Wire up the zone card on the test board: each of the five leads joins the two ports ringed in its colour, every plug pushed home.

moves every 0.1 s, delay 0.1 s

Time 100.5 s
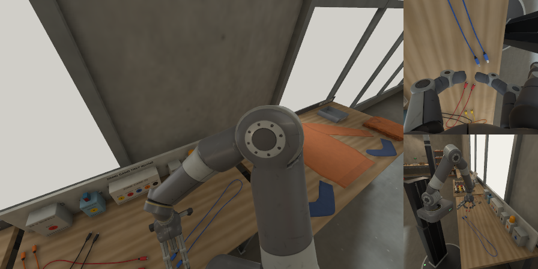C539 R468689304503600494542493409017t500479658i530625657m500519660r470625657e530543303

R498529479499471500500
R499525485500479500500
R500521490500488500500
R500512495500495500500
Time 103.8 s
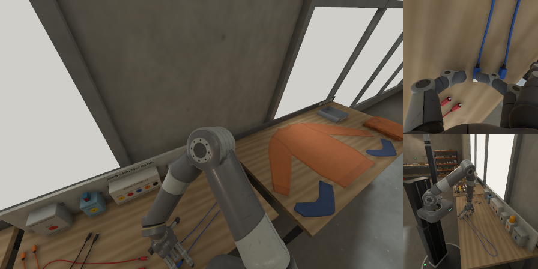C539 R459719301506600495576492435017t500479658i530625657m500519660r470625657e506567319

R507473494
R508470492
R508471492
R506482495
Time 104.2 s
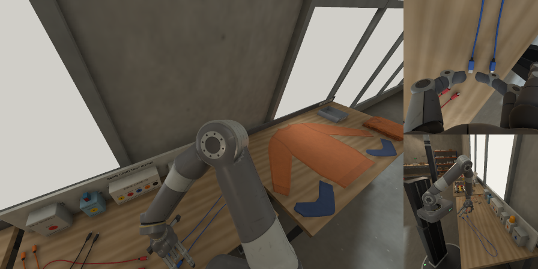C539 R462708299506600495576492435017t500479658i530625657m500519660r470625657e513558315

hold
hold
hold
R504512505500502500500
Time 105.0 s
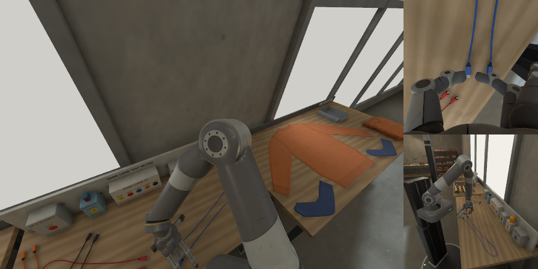C539 R465713301506600494573492432017t500479658i530625657m500519660r470625657e512560317

R501518501
R500511500
R500507499
R500504500
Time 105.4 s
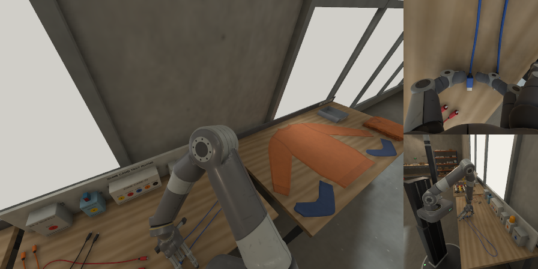C539 R466722302506600495572492431017t500479658i530625657m500519660r470625657e507566320

R500502500
hold
hold
hold
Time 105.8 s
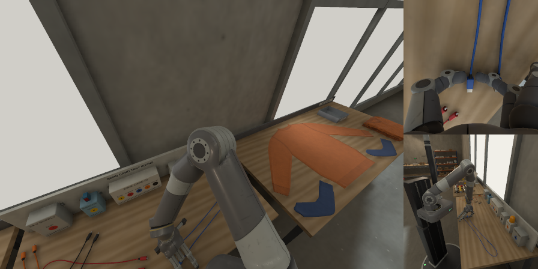C539 R466723302506600495572493431017t500479657i530625657m500519660r470625657e506567320

Rt500504501m500495500
hold
Rm500495500
Rt500503501m500495500
Rt500498500m500499499
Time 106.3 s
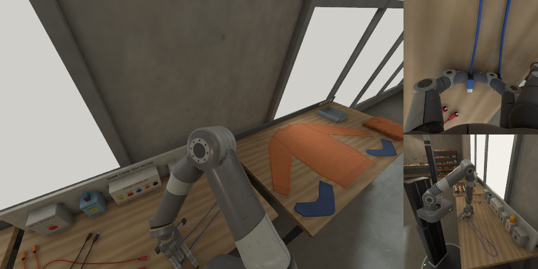C539 R466723302506600495572493431009t500482657i530625657m500515660r470625657e506567320

Rt500501499i500497502m500495497r500497502
Rt500506497i500493506m500489494r500493506
Rt500509496i500493506m500486493r500493506
R500498500i500492506r500492506
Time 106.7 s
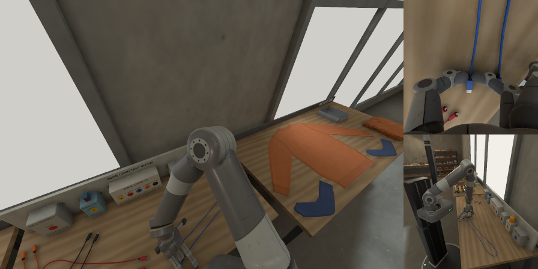C539 R466723302506600495572493431003t500484657i530622659m500510658r470622659e506567320

R500495500t500507497i500492506m500490495r500492506
R501490500t500508497i500492506m500489495r500492506
R501485500i500492505m500489494r500492505
R500481500t500508496i500492505m500488493r500492505
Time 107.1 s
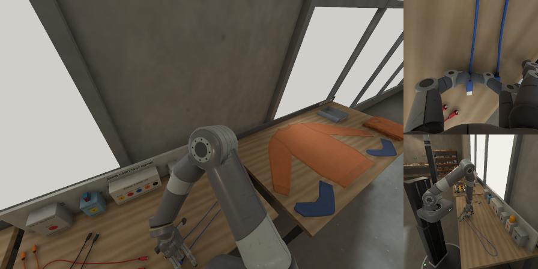C539 R466721302506600495572493431000t500486657i530612667m500508658r470612667e507565319

R500480500t500508496i500492505r500492505
R500485500i500492505r500492505
R500493500i500492504m500487493r500492504
hold
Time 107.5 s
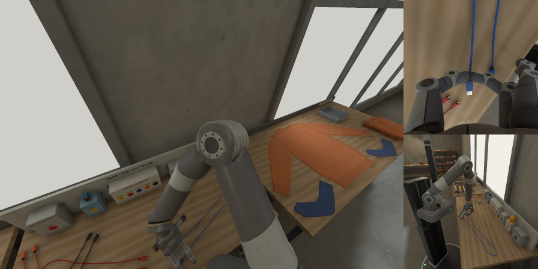C539 R466713302506600495572493431000t500487657i530603673m500508659r470603673e512560317

hold
Rt500509495i500497501r500497501
R499494501500501500500
R497484503499503500500
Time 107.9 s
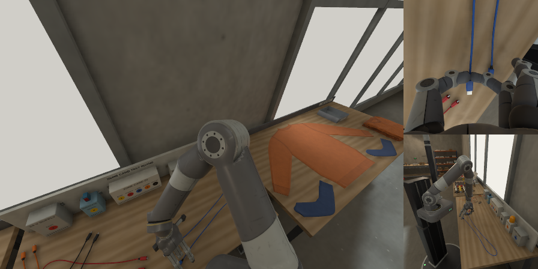C539 R466713302506600495572492431000t500487657i530596676m500508659r470596676e513560317

R490479509499511500500
R481481518498524500500
R472487525497533500500
R468494530497536500500
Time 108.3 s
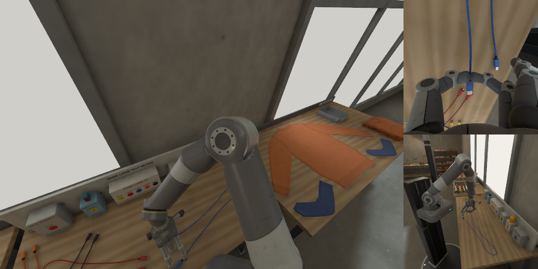C539 R459704308504600492551491415000t500487658i530595676m500508659r470595676e517557317

R467498531497537500500
R466501532497537501500
R465503534497537502500
R464504535498537502500
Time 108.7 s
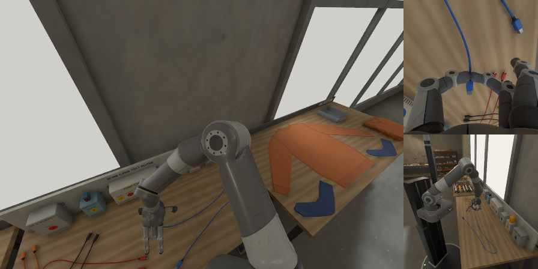C539 R444704322497599486497486401000t500487658i530595676m500508659r470595676e515563321

R463505536498537503500
R463506536499537503500
R465508536499536503500
R466509536500534503500
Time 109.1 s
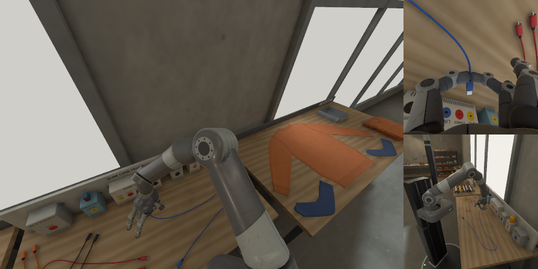C539 R427706338487598487443482420000t500487658i530595676m500508659r470595676e509572325

R470510534501528503500
R475510530501520503500
R482510525501512502500
R488509519
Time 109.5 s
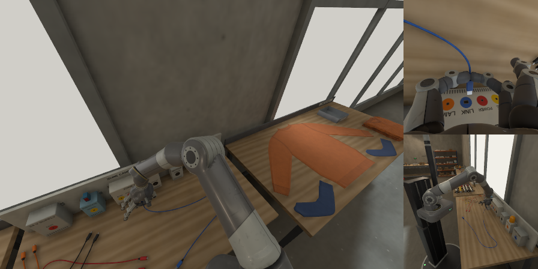C539 R415711352480598493418479447000t500487658i530595676m500508659r470595676e501580326

R493507512
hold
R500500501
hold
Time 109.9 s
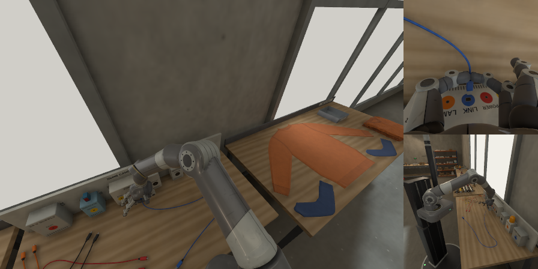C539 R412713357479598494417479448000t500487658i530595676m500508659r470595676e498586327

hold
R499499503
R497497507
R496497508
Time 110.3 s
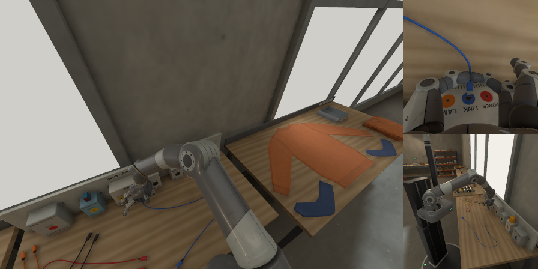C539 R412713358479598494417479448000t500487658i530595676m500508659r470595676e498586327

R496499508
R497500506
R498500504
R499499502
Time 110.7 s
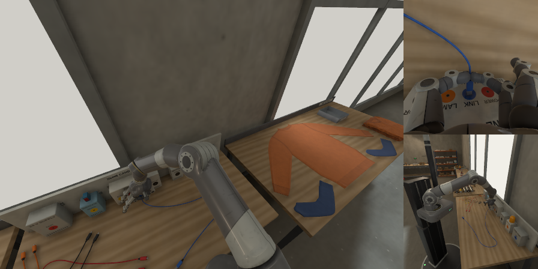C539 R410712361479598494417479448000t500487658i530595676m500508659r470595676e497588328

R499498501
R499497501
R499496501
R499494501
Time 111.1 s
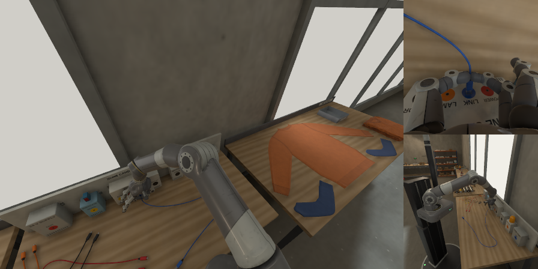C539 R410712361479598494417479448000t500487658i530595676m500508660r470595676e497588328

R499494501
R499495501
hold
hold
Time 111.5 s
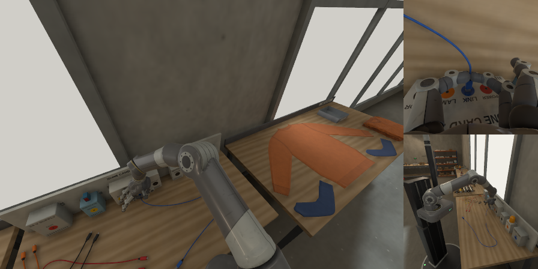C539 R410710361479598494417479448000t500487658i530595676m500508660r470595676e497587327

hold
R499500502
R498501503
R497500506
R496499509
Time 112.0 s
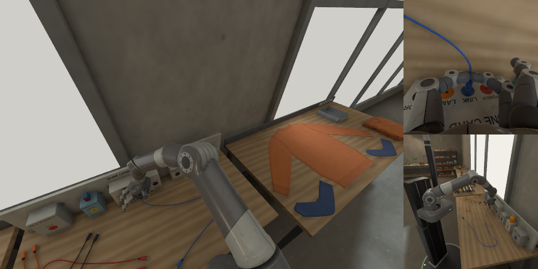C539 R409711361479598494417479448000t500487658i530595676m500508660r470595676e497588328

R495499509
R495498509
hold
R497498509
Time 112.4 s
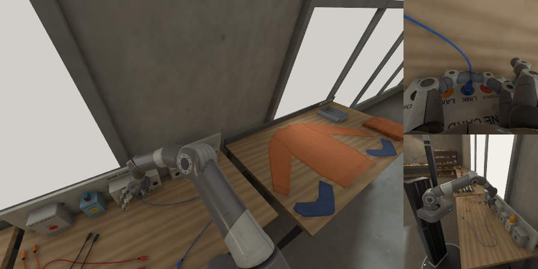C539 R408711363480598493417479448000t500487658i530595676m500509660r470595676e495590328

hold
hold
R498498511
R498499512
R498499512
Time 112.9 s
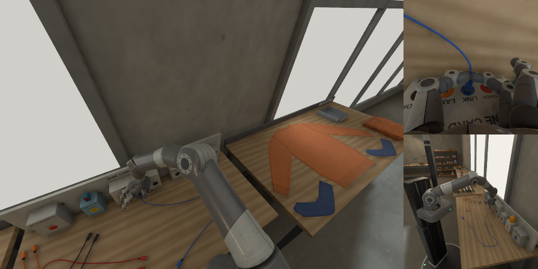C539 R408711363480598493417479448000t500487658i530595676m500509660r470595676e495590328

hold
hold
R498497512
R498495512
R497497512
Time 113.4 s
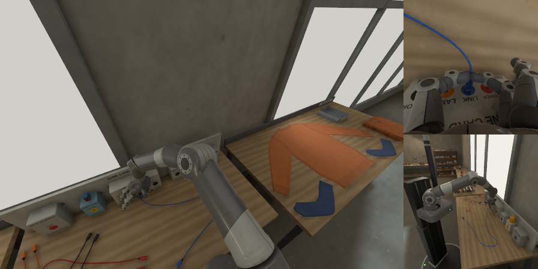C539 R408711363480598493417479448000t500487658i530595676m500509660r470595676e496590329

R496500508
R498501508
R499502509
R501501509
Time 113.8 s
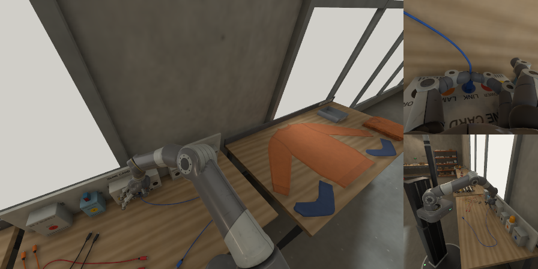C539 R408711364479598494417479448000t500487658i530595676m500509660r470595676e495591329

R501500510
R500499509
R499499508
hold
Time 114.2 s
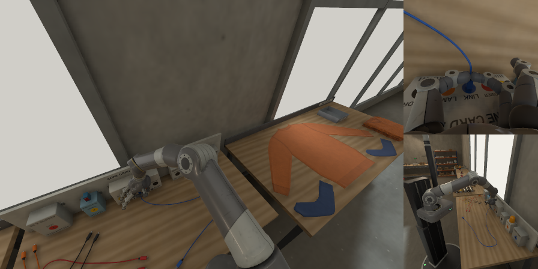C539 R408711364479598494417479448000t500487658i530595676m500509660r470595676e496591329

hold
R498498509
R497496510
R496497510
R495500509
R497501510
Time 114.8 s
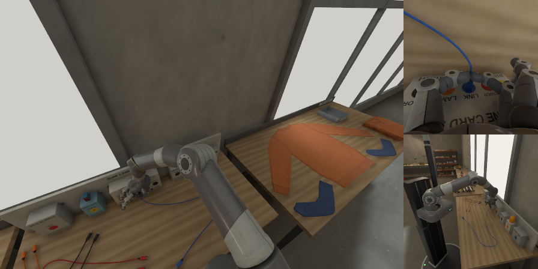C539 R408710364480598493417479448000t500487658i530595676m500509660r470595676e495591329

R498502511
R499501511
R500499512
R499499511
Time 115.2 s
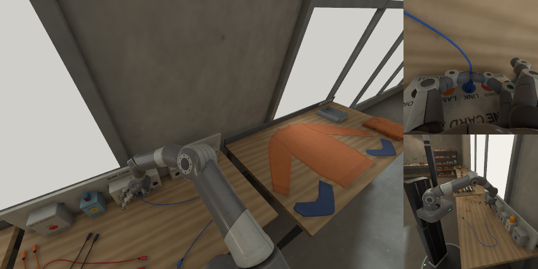C539 R408711365479598494417479448000t500487658i530595676m500509660r470595676e495591329

R498499510
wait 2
R497497511
R497496512
R496497511
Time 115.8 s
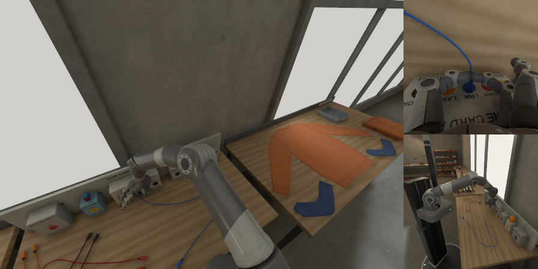C539 R408711364480598493417479448000t500487658i530595676m500509660r470595676e495591329

R495499511
R496500511
R497501512
R499500513
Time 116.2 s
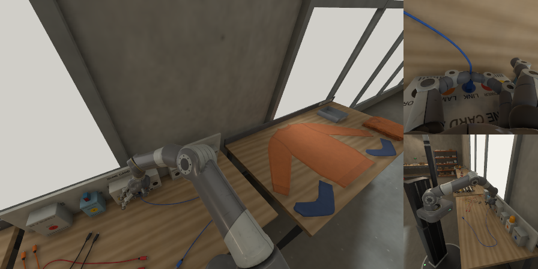C539 R408711365479598493417479448000t500487658i530595676m500509660r470595676e495591329

R500499513
R498498512
hold
R497499511
hold
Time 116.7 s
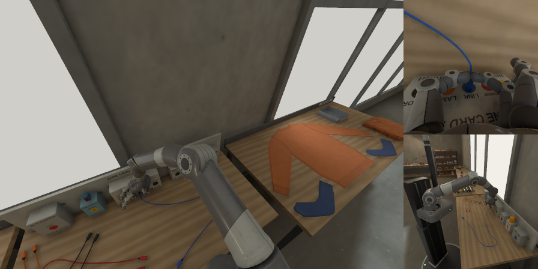C539 R408711365479598493417479448000t500487658i530595676m500509660r470595676e495591329

hold
R499499506
R501499501m500485492
R502499501t500505496i500507497m500491494r500507497
R502499501t500497499i500517491m500501498r500517491
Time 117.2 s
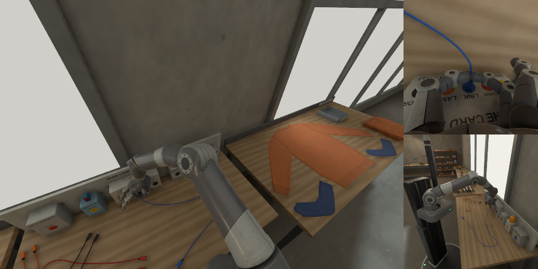C539 R409710364479598494417479448000t500487658i530595676m500509660r470595676e496590328

Rt500492501i500522487m500509500r500522487
Rt500491501m500510500
Rt500492500i500515489m500509501r500515489
Rt500497500m500504501
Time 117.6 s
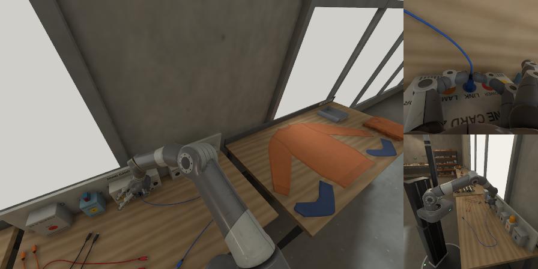C539 R409710364479598494417479448010t500482658i530615665m500516660r470615665e496589328

Rm500501500
R500499500
R502493499i500501499r500501499
R505485497
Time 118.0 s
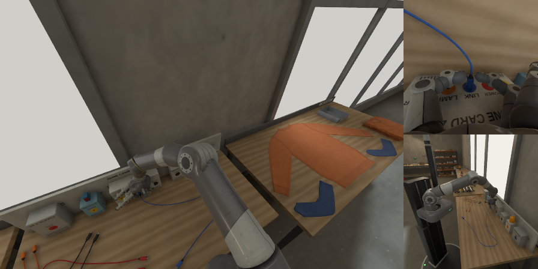C539 R409710364479598494417479448017t500479658i530624658m500519660r470624658e496589328

R510482492500499500500
R515483486500496500500
R521485477500489499500
R527487468500480498500
